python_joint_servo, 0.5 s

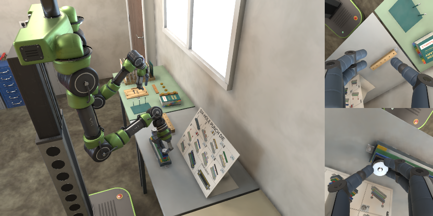R joints -22 -4 105 -40 -95 -102, 443 -146 930, 0 0 -100, -49 87 1, 19, tips 0 -18 145, 12 17 146, -12 19 146. L joints 1 2 134 -27 -103 -151, 445 278 1123, -1 0 -100, 72 70 0, 44, tips 0 31 145, 12 -30 147, -12 -30 146. Torso joints 758. Base. Camera 131 -1116 1935, 25 78 -57, 95 -32 -2
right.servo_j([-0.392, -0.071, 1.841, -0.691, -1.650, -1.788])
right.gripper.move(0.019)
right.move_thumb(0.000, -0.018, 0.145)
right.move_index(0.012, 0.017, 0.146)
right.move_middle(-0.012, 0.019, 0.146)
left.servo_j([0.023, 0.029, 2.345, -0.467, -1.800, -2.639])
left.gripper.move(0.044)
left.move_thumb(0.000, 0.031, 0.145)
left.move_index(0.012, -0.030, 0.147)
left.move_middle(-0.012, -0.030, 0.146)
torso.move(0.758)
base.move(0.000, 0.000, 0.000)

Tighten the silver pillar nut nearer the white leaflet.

right.servo_j([-0.393, -0.039, 1.809, -0.706, -1.748, -1.671])
right.gripper.move(0.004)
right.move_thumb(0.000, 0.008, 0.132)
right.move_index(0.012, -0.002, 0.138)
right.move_middle(-0.012, -0.003, 0.137)
left.servo_j([0.024, 0.029, 2.345, -0.466, -1.800, -2.639])
left.move_thumb(0.000, 0.032, 0.145)
left.move_middle(-0.012, -0.029, 0.146)
